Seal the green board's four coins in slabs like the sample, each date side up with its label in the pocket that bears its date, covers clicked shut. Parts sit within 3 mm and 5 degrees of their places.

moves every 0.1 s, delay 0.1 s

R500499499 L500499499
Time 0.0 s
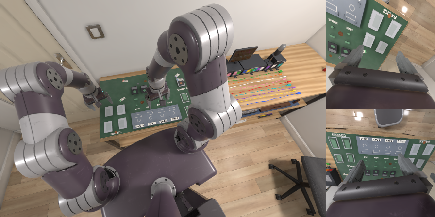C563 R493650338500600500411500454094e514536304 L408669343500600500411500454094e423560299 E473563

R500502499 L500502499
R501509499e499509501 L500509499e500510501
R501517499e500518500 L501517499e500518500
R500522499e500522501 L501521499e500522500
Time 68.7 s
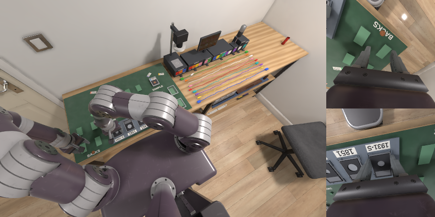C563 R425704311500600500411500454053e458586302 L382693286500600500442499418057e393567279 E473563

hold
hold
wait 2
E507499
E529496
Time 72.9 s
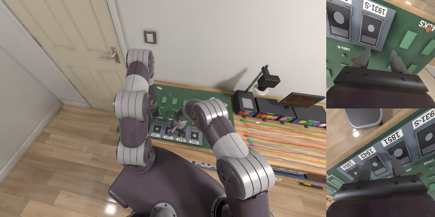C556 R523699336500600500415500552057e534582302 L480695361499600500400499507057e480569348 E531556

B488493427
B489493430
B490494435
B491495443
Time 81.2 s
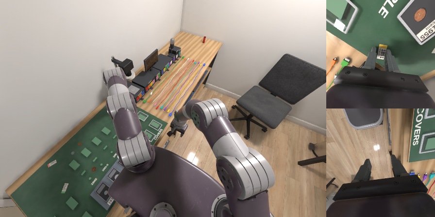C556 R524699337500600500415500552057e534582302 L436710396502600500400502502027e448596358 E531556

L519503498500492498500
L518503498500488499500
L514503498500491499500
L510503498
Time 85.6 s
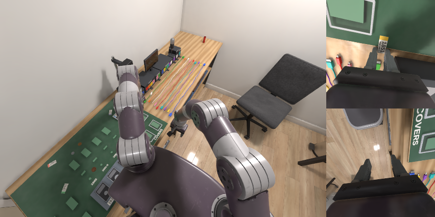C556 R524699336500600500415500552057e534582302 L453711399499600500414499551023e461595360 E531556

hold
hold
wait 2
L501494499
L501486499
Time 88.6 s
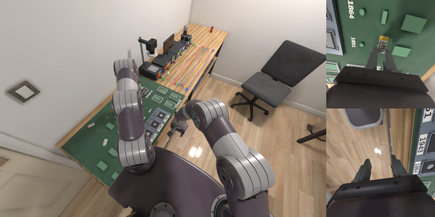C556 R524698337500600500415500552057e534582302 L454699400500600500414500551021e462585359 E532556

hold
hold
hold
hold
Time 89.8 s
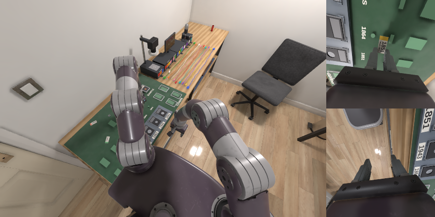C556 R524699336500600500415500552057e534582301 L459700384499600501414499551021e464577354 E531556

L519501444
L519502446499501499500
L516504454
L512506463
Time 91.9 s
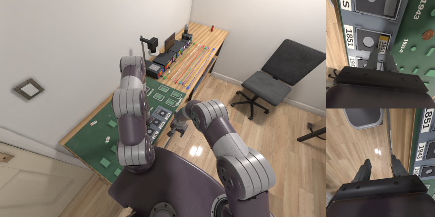C556 R523700337500600500415500552057e534583302 L470706352500600500414500552021e471579352 E531556

L500499499500500500505
hold
hold
hold
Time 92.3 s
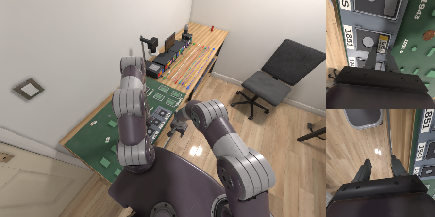C556 R524700337500600500415500552057e534583302 L470706352500600500414500552026e471579352 E531556

hold
hold
R500495499 L501494498
R502491498 L499490498500499500500
R508490494500501500500 L493487499500494500500
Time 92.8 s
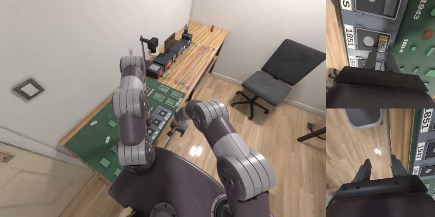C556 R524698336500600500415500552057e534581301 L470704352500600500414500551026e471577351 E531556

R516491488500502500500 L485485500500488500508
R527494482500504500500 L475490501500481500500
R537498476500506500500 L466496502500474500500
R543500473500506500500 L460499503500468500500
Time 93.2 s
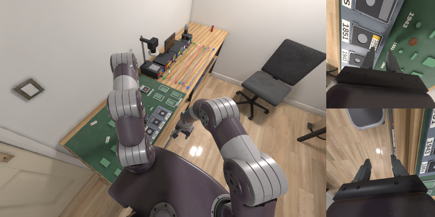C556 R535695329500600500418500557057e541576299 L460700353500600500403500525034e461573349 E531556

R548500470500506499500 L456499503500465500500
R549499468500507499500 L455499502500464500500
R550499467500507500500 L454499502501463500500
R550500468500507500500 L454500502501463501500
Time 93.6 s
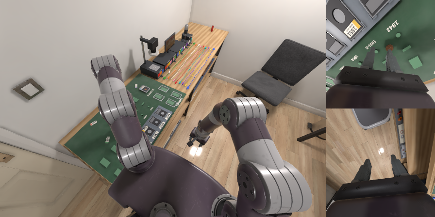C556 R556695316499600501424499565057e556571296 L440700355501600500404501471034e445574344 E531556

R550500468499507499500 L455500502500464501500
R550500467499507499500 L454500503500464501500
R550500468500507499500 L453499503500464501500
R551500468500507499500e541499479 L453499502500463500500
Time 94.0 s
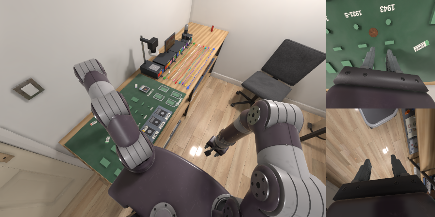C556 R580695300500600500433500574057e574569290 L417700357500600500440500420034e432576340 E531556

R550500467500507500500e540500475 L454499502500464500500e487507494
R550499468500507500500 L454501503500464501500
R551499468500507500500 L453503503500464501500
R551500468500507500500 L454505503500464501500
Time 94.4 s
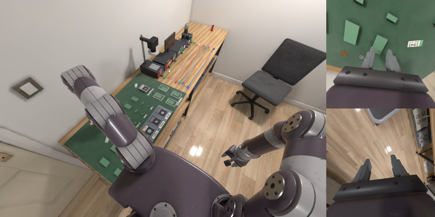C556 R599694289500600501440499580057e591568278 L399700359501600500484500401034e423581336 E531556

R549500468500507499500 L454505503500464501500
R541500472499506499500 L455506504501464501500
R532501478499505499500 L456506504501465501500
R522501486 L463506503500471501500
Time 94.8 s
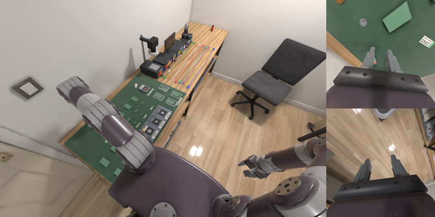C556 R616694277499600501448499585057e603569268 L379703361501600500538499408034e414592333 E531556

R513501492 L472506502500477501500
R507501496500501500500 L481507501501485501500
L490506501501492501500
L496503501500496501500
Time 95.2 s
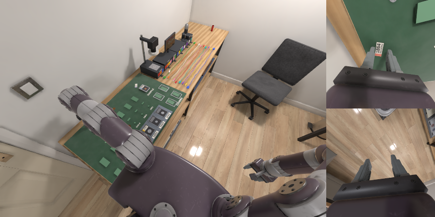C556 R620694275500600501449499586057e605570266 L370706361500600500560500420034e411600332 E531556

hold
hold
hold
hold
hold
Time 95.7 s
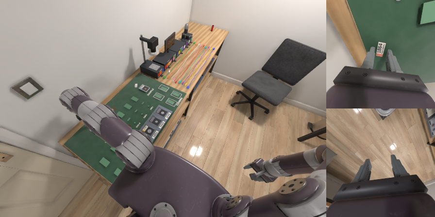C556 R620694275500600500449499586057e605570266 L370706362500600499561500421034e411601332 E531556

R501501500
hold
hold
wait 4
L501503500499501499493
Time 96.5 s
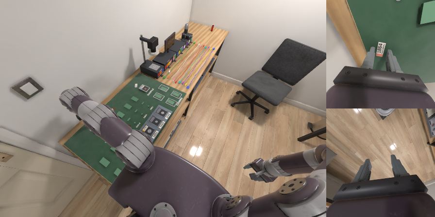C556 R620695275500600500449499586057e605570266 L370706362500600499561500421034e411601332 E531556

L501507500498502498500
L501508500
L501506500
L501503499
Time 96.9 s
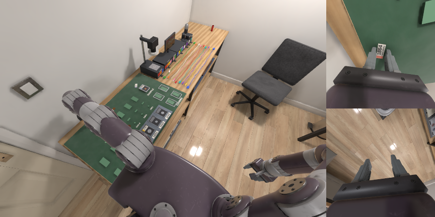C556 R620695275500600500449500586057e605570266 L370709362502600497559497420026e411606332 E531556

hold
L502502496500502499500
L504502494500506499500
L506502490499517500500
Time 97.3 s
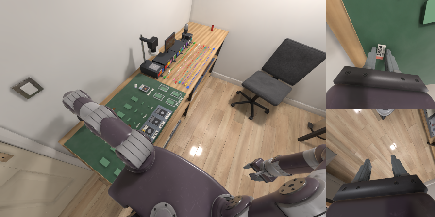C556 R620695275500600500449499586057e605570266 L370709362502600499557498418027e410605332 E531556

L507502486499528500500
L506502484499531499500
L504502484499528499500
L503502482499517500500
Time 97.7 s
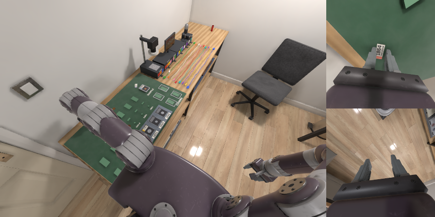C556 R620695276500600501449499586057e605570266 L371709357500600498521498402027e410601331 E531556

L503502480499506500500
L504502479
L503502479
L503502480
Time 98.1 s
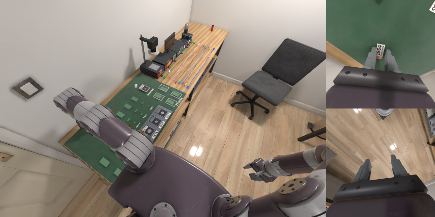C556 R620695276500600501449499586057e605570266 L372709348500600498511498401027e408597327 E531556

L503502479
L504502479
L504502479
L503502479
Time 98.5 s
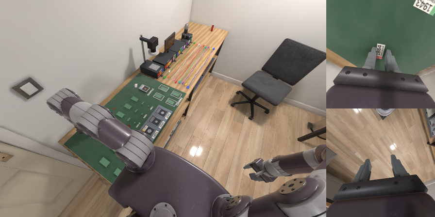C556 R620695276500600501449499586057e605570266 L373709340500600498511498401027e407594322 E531556

L503502480
L503502480
L503502480
L504502479
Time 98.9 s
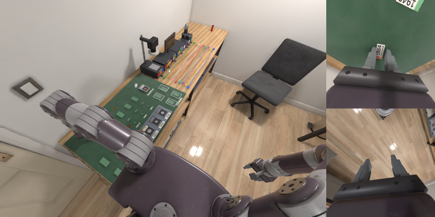C556 R620695276500600501449499586057e605570266 L374709331500600498511498401027e406591318 E531556

L503502480
L503502480
L503503480
L503503480
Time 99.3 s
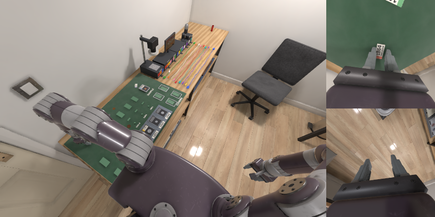C556 R620695276500600501449499586057e605570266 L375709323500600498511498401027e404590313 E531556

L503503480
L503503480
L503503480
L504503480
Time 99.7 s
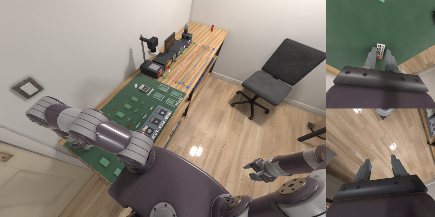C556 R620695276500600501449499586057e605570267 L376709316500600498511498401027e403588308 E531556

L504503480
L503503480
L503503480
L503503480
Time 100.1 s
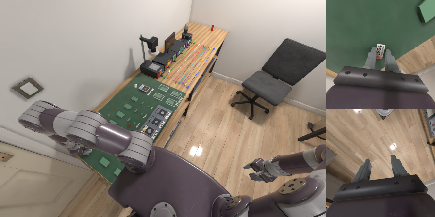C556 R620695276500600501449499586057e605570267 L377709308500600498511498401027e402587302 E531556

L503503481
L503503485
L502503490
hold
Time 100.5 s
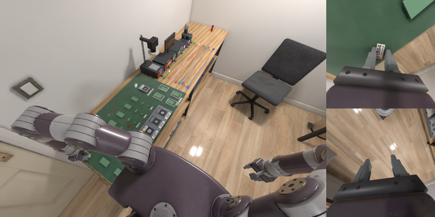C556 R620695276500600501449499586057e605570267 L378709301500600498511498401027e402587298 E531556

L501503498
hold
hold
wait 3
L502503495
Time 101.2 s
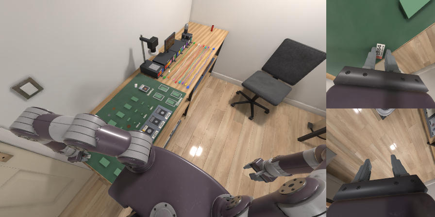C556 R620695276500600501449499586057e605570266 L378709300500600498511498401028e402586298 E531556

L502503492499498500500
L503503488499487500500
L504503487499475499500
L506503488499468499500
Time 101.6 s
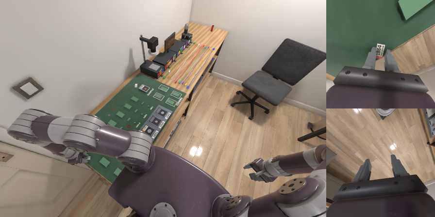C556 R620695276500600501449499586057e605570267 L379709296501600498536498407027e402586295 E531556

Re499500500 L508503489499464500500e497500493
L510503489499462500500
L510503491499464499500
L509503494499473499500
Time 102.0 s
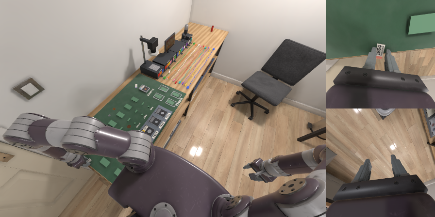C556 R620696276500600501449499586057e605571267 L382710292502600499576498435027e401586292 E531556

L507503497500483499500
L503501500501491501500
L499499500501497502500
L494498494
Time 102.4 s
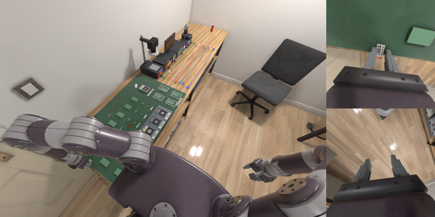C556 R620695276500600501449499586057e605571266 L383710291500600500585500448027e402585290 E531556

L492498488
L493499488
L496499491
L498499495
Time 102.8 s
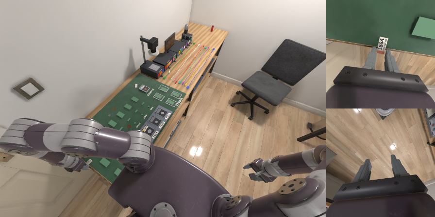C556 R620695276500600501449499586057e605571267 L380710287500600500585500448027e402586287 E531556

hold
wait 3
L501500500
L501500501
hold
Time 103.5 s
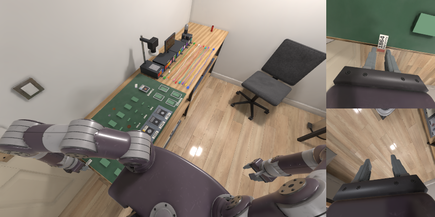C556 R620695276500600501449499586057e605571266 L380710287500600500585500448027e401586287 E531556

hold
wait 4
L501500500
L501501501500501501500
L501501501
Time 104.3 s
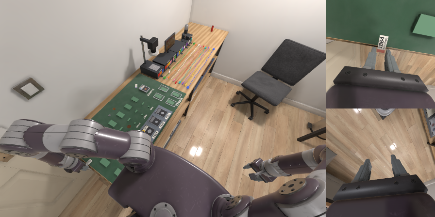C556 R620695276500600501449499586057e605571266 L380710287500600500585500447027e401586287 E531556

L501501500
hold
hold
L501500500500500500497
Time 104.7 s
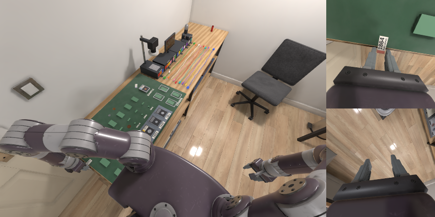C556 R620695276500600501449499586057e605571266 L380711287500600500585500447027e401587287 E531556

L501500500500500500496
hold
L500499500500500500497
hold
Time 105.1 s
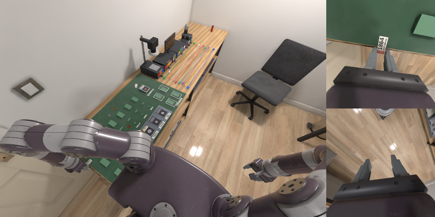C556 R620695276500600501449499586057e605571266 L380711287500600500585500447020e401587287 E531556

hold
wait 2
L501495499
L502490500
L508486506
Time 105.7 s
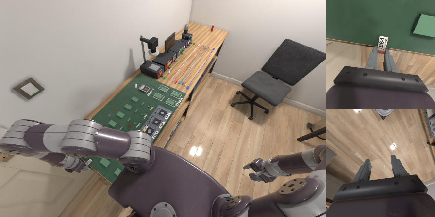C556 R620695276500600501449499586057e605571266 L380710287500600500585500447021e402585287 E531556

L515484513
L524484521
L533485529
L540488535
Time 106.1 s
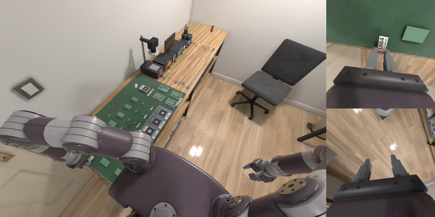C556 R620695276500600501449499586057e605571266 L390702296499600500585500447021e407577295 E531556

L544491538
L542495537
L540498535500499500500
L541500535
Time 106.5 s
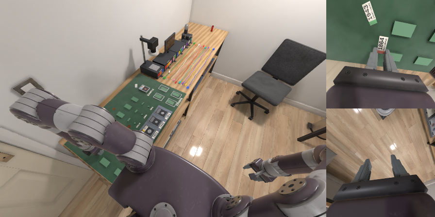C556 R620696276500600501449499586057e605571266 L406700310499600500585501447021e414573310 E531556

L542500538
L544499540501500499500
L545499539
L545500539
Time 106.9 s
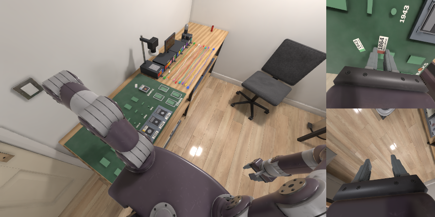C556 R620696276500600500449500586057e605571266 L425700327499600499585500448021e429572329 E531556

L545500539
L544499539
Re499500500 L544499539e544500530
L544500539
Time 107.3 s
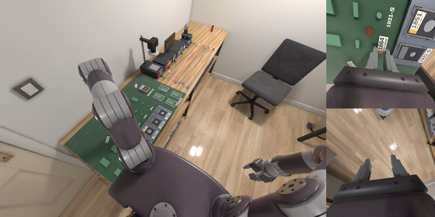C556 R620696275500600500449500586057e604571266 L445700344499600499585501448021e449572344 E531556

L544500539
L545499539501499499500
L544498540e542503508
L543499541e540505505
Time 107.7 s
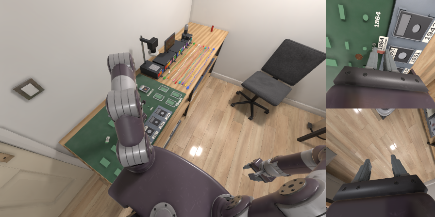C556 R620696275500600500449500586057e604571266 L467700362500600500586500449021e468574351 E531556

Re501500500 L543500540e537509505
L539502534
L532505527
L522506519
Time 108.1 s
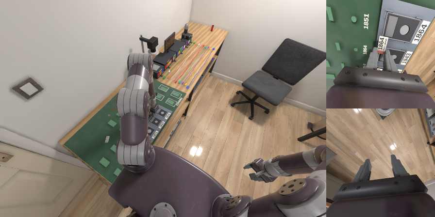C556 R619695275500600500449499586057e604570266 L482700376499600500586501449021e481577354 E531556

L513506511
L506504506
hold
hold
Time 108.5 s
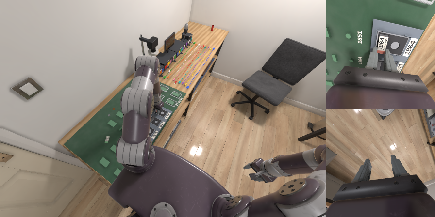C556 R619695275500600500449499586057e604570265 L487703381500600500586500449021e484580355 E531556

hold
hold
hold
hold
L499499499
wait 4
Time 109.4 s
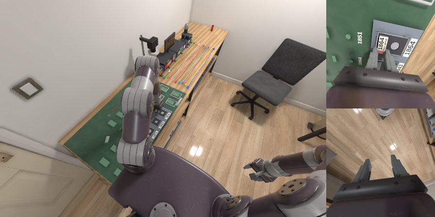C556 R619695275500600500449499586057e604570266 L487703381500600500586500449021e483580355 E531556

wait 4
L499502499500501500500
L500505499
L500505499500501500500
L500503499
hold
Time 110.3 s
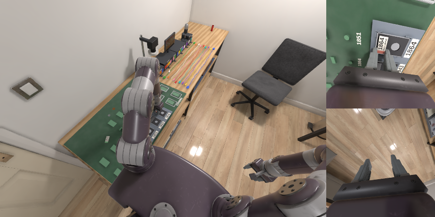C556 R619695275500600500449499586057e604570266 L487705381500600500585500447021e484582356 E531556

L499500499500500500505
L499499499
hold
hold
